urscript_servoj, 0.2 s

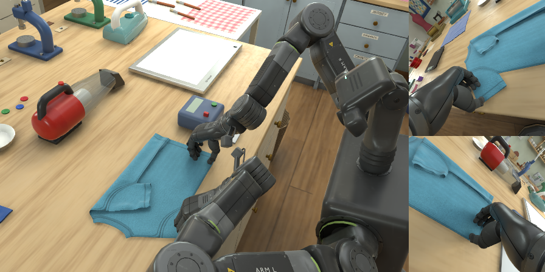R joints 143 21 -124 122 -104 59 -80, 465 -49 896, -1 0 -100, 100 5 -1, 28, tips 15 25 124, 21 68 125, 4 68 125, -12 69 121, -28 71 110. L joints 126 43 -101 143 76 -102 124, 377 171 896, 0 1 -100, -89 -46 -1, 26, tips 15 -27 124, 21 -69 125, 4 -68 125, -13 -66 121, -28 -68 109. Torso joints 169. Camera 185 659 1649, 28 -70 -66, -90 -43 7
servoj([2.4922, 0.3747, -2.1661, 2.1302, -1.8133, 1.0242, -1.3903]) # right
rq_move(181) # right
set_thumb([0.015, 0.025, 0.124]) # right
set_index([0.021, 0.068, 0.125]) # right
set_middle([0.004, 0.068, 0.125]) # right
set_ring([-0.012, 0.069, 0.121]) # right
set_little([-0.028, 0.071, 0.110]) # right
servoj([2.1911, 0.7476, -1.7652, 2.5044, 1.3187, -1.7722, 2.1726]) # left
rq_move(185) # left
set_thumb([0.015, -0.027, 0.124]) # left
set_index([0.021, -0.069, 0.125]) # left
set_middle([0.004, -0.068, 0.125]) # left
set_ring([-0.013, -0.066, 0.121]) # left
set_little([-0.028, -0.068, 0.109]) # left
set_torso([0.169])

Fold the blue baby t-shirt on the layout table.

servoj([2.4855, 0.3730, -2.1699, 2.1335, -1.8233, 1.0232, -1.3811]) # right
set_index([0.021, 0.069, 0.125]) # right
servoj([2.1841, 0.7469, -1.7714, 2.5051, 1.3087, -1.7703, 2.1751]) # left
rq_move(207) # left
set_thumb([0.015, -0.033, 0.123]) # left
set_index([0.021, -0.066, 0.125]) # left
set_middle([0.004, -0.066, 0.125]) # left
set_ring([-0.013, -0.063, 0.121]) # left
set_little([-0.028, -0.066, 0.109]) # left
